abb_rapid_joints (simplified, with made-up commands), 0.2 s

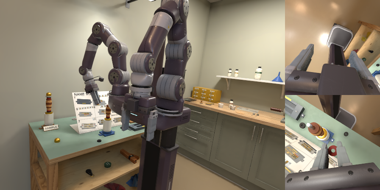R joints 68 8 31 123 -9 43 -12, 102 -358 1096, -26 35 -90, 75 66 4, 24. L joints 11 -12 29 130 0 33 0, 275 232 1147, -1 0 -100, 20 -98 0, 94. Torso joints 862. Base. Camera 627 600 1363, -69 -70 -18, -72 68 10
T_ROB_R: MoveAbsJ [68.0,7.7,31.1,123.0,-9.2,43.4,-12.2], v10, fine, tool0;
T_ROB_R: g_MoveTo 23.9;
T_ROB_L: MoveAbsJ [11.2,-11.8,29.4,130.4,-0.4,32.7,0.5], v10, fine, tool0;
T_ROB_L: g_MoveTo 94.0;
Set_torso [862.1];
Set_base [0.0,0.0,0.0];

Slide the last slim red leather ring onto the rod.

T_ROB_R: MoveAbsJ [75.2,1.4,29.6,127.7,-15.6,44.9,-15.6], v300, fine, tool0;
T_ROB_R: g_MoveTo 0.0;
T_ROB_L: MoveAbsJ [11.2,-11.8,29.4,130.4,-0.4,32.6,0.5], v10, fine, tool0;
Set_base [-0.1,0.0,0.0];
